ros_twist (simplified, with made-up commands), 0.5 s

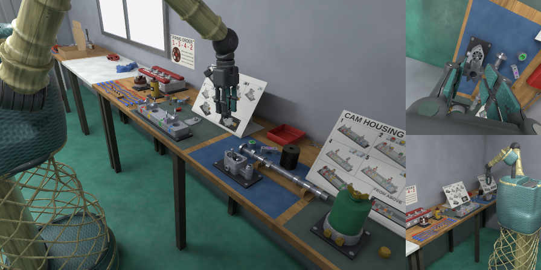R 659 -548 269, 2 -11 -99, 99 11 0, 36. Base. Camera 69 -1184 641, 53 69 -49, 80 -60 2

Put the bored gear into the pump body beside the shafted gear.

twist: {linear: {x: 0.035, y: -0.086, z: -0.203}, angular: {x: 0.00, y: -0.01, z: -0.08}}
gripper: {position: 0.026}
cmd_vel: {linear: {x: 0.000, y: 0.000}, angular: {z: 0.000}}
